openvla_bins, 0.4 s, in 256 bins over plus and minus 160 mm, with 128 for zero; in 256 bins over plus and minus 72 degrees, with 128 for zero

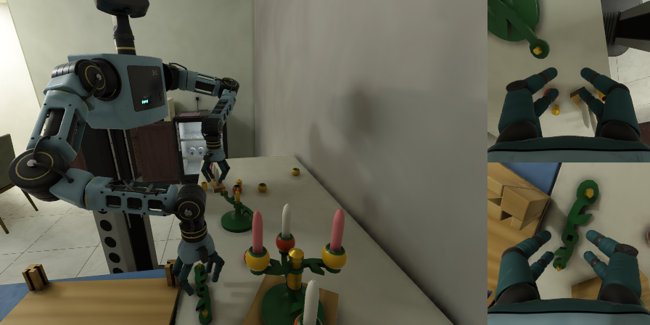R -112 295 606, 2 94 35, 82 -22 52, 49, tips 19 -33 131, 19 32 131, -19 32 131, -19 -32 131. L -116 65 1008, 3 94 34, -96 -6 26, 32, tips 19 25 131, 19 -24 131, -19 -24 131, -19 24 131. Base. Camera 532, -2 -94 -35

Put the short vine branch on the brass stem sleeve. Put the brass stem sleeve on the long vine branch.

128 128 128 128 128 128 114 128 128 128 128 128 128 128 128 128 128 128 128 93 119 184 129 175 145 74 128 128 128 128 128 128 128 128 128 128 128 128 128 128 128
